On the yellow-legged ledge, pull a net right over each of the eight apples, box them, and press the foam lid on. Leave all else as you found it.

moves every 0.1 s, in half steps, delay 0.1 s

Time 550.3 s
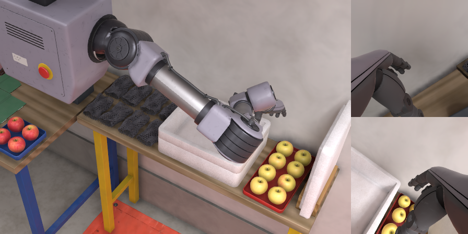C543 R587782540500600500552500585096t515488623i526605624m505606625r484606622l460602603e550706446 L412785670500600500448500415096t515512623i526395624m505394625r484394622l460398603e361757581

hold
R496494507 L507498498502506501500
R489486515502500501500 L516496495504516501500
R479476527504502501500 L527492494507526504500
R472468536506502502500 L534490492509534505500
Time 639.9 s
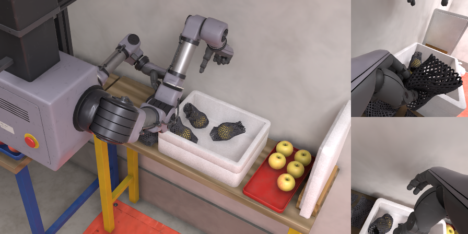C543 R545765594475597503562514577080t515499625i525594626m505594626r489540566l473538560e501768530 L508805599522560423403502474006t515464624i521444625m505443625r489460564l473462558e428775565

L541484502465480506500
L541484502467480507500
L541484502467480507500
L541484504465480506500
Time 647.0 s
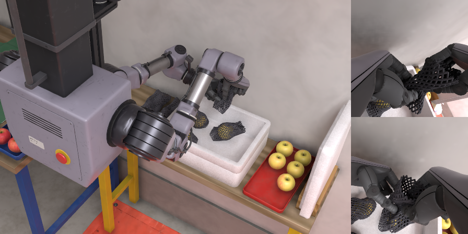C543 R562789581478598499562515577002t515539623i521556625m505555624r488541559l473538554e511779510 L557796584544516412417470453006t515464624i521444625m505443625r489460564l473462558e461757560

R503500497t501504499i500495499l500501498 Lt500525502i502474503m500474502
R504500493t500503499i500496499m500498500r500501499 Lt500534500i503470501m500467500r500500502l500500501
R505500489t500503500r500501501 Lt500528498i503472498m500473498l500500501
R511502478t500502500i500497499m500499500r500500503l500500501 Lt500516498m500485498
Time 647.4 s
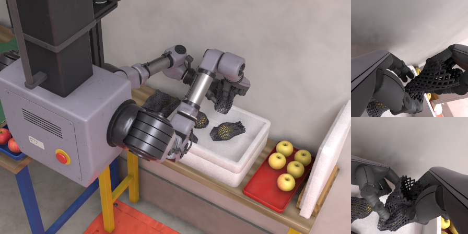C543 R562789580479598499562515577003t515538624i521556626m505555625r488542557l473539553e512779510 L557796584544516412417470453061t515492626i524417628m505414627r489460566l473462559e461757560

R517502465r500499504l500500502 L498500501502500501500t500506499
R527504452501504498500l500500503 L489502507509504499500
R536504442499508496500t500502499r500499503l500499503 L479502514518508497500i500499500
R551506430497516491500 L467504526526512497500
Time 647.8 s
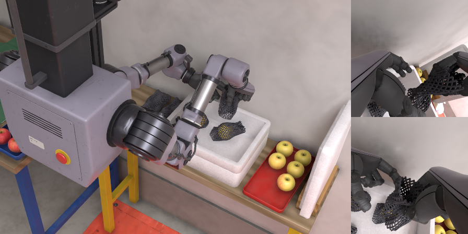C543 R567790570480598499565514575004t515537624i521556626m505555625r489541561l473538555e516784503 L555796586542521412415474454082t515502624i525405625m505405625r489460566l473463560e460758560

R566506420496524484500r500500502l500499502 L459506531532514497500
R578506415495528482500t500502500 L454506534537518497500
R579504418495530482500r500500501 L453508532537518497500
R581504420493530481500r500500501l500500501 L453508532537518495500
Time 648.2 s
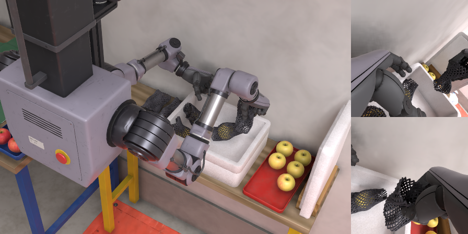C543 R582791554491600499579508561004t515536625i521555625m505555625r489541563l473538557e524788490 L546799593533542415410487459082t515502624i525405625m505405625r489460566l473463560e457758563

R581506420494530479500 L452510527535520494500
R581516420494528479500r500500501 L450514520535520496500
R578528421495528482500 L453514517535522496500
R574542422495528482500 L454516515535522496500
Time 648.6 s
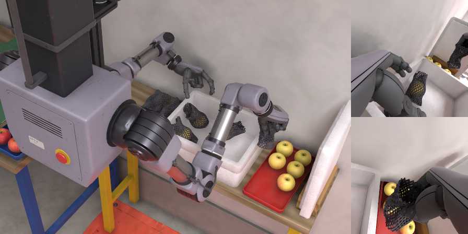C543 R597793539503600496589500546004t515536625i521555625m505555625r489541564l473538558e530790480 L537801597525559423405498468082t515502624i525405625m505405625r489460566l473463560e455761564

R568552427495528482500 L454514520533522495500
R550556444496524484500 L454512521533522495500
R533554460498520487500 L456510522535522496500
R517534480499512491500 L457510525535520496500
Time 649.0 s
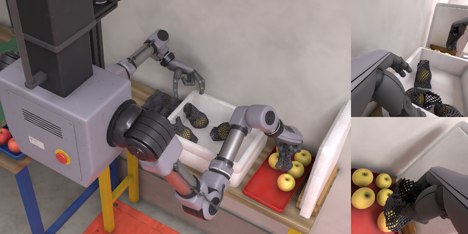C543 R611805525513599492595490528004t514536625i521555625m505555625r489541564l473538558e534792463 L526805602515577438401508486082t515502624i525405625m505405625r489460566l473463560e451765564

L458512527535520496500
Ri500498500 L462510530533522495500
L462508530533522495500
L461508532535522496500
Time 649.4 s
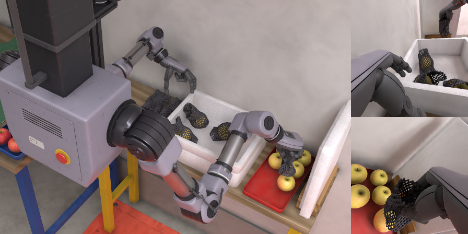C543 R612806524515598491596488526004t514536625i521555626m505555625r489541564l473538558e533793463 L518807609511590457401513504082t515502624i525405625m505405625r489460566l473463560e448767565

L461510532535520496500
Ri500498499 L464508535535520496500
L464508537535520496500
L465508539534520498500
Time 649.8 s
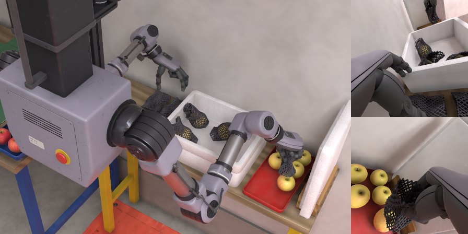C543 R611807524515598491596488526004t514536625i521554626m505555625r489541564l473538558e533793463 L511809616509597476403514519082t515502624i525405625m505405625r489460566l473463560e446768565

L467510540534522498500
L469512541535522496500
L469514539535522496500
L469522534534520498500
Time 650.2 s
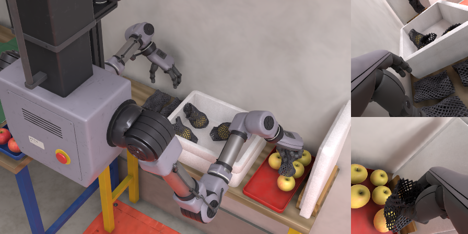C543 R611806524515598491596488526004t514536625i521555626m505555625r489541564l473538558e533793463 L504812625510600499407510537082t515502624i525405625m505405625r489460566l473463560e443769566

L473528527532520497500
L480534519528518498500
L488532511523514499500
L494522505513508500500
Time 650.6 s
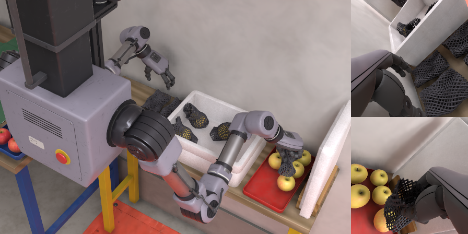C543 R611807524515598491596488526004t514536625i521555626m505555625r489541564l473538558e533793463 L499818632513597520414501551082t515502624i525405625m505405625r489460566l473463560e439772565

hold
hold
hold
R501508504
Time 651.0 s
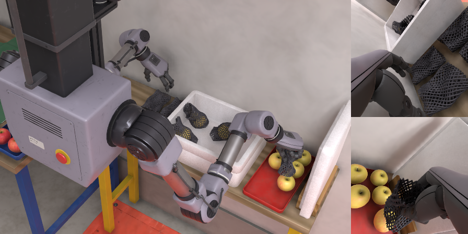C543 R611806524515598491596488526004t514536625i521555626m505555625r489541564l473538558e533793463 L499819632514597522415500552082t515502624i525405625m505405625r489460566l473463560e439773565

R501518511
R502528515
R502534513
R504536507
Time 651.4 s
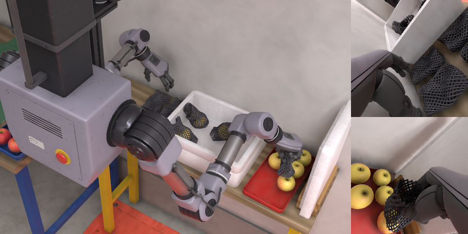C543 R612811526515598491596488526004t514536625i521555626m505555625r489541564l473538558e532793465 L499819632514597522415500552082t515502624i525405625m505405625r489460566l473463560e439773565

R504534501 L500500500
R504528495
R503526490
R502524486
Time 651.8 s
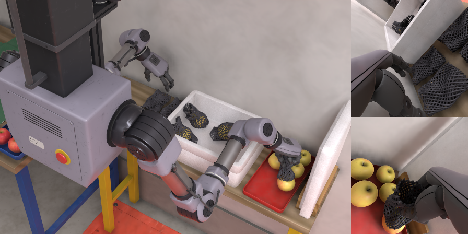C543 R613818526515598491596488526004t514536625i521555626m505555625r489541564l473538558e530794464 L499819632514597522415500552082t515502624i525405625m505405625r489460566l473463560e439773565

R501522482
R501520482
R500520481
R500520487
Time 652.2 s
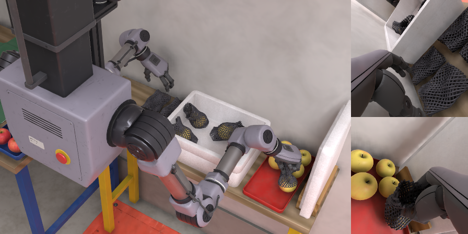C543 R613822522515598491596488526004t514536625i521555626m505555625r489541564l473538558e530794459 L499819632514597522415500552082t515502624i525405625m505405625r489460566l473463560e439773565

R499518496
R499516502
R498510506
R501506504
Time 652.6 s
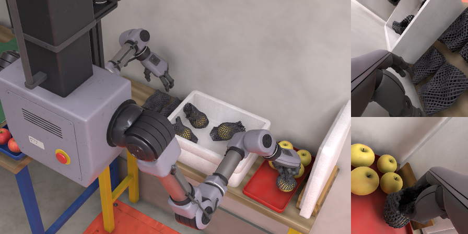C543 R613825522515598491596488526004t514536625i521554625m505555625r489541564l473538558e529795458 L499819632514597522415500552082t515502624i525405625m505405625r489460566l473463560e439773565

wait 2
R498500499
hold
R500504500t501497500i500504501m500504501r500500501
R502506501t500488500i501515501m500515501l500500501
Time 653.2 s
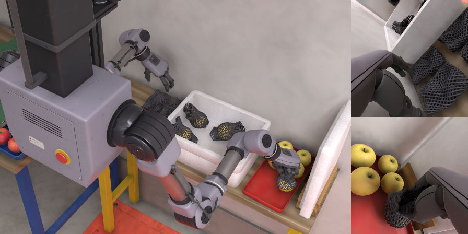C543 R612825522515598491596488526004t514536625i521555625m505555625r489541564l473538558e529795459 L499819632514597522415500552082t515502624i525405625m505405625r489460566l473463560e439773565

R501508502t500482500i502518500m500521500r500500502
R499512502t500484499i502520499m500517499l500500501
R500516500i501512499
R502520499i500505500
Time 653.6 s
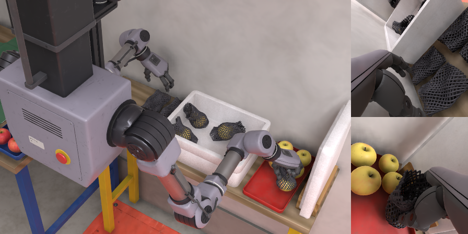C543 R613827522515598491596488526042t515519625i523575626m505576625r489540566l473538559e529795459 L499819632514597522415500552082t515502624i525405625m505405625r489460566l473463560e439773565

R505520497
R503520497i500499500
R503522497
R503526497
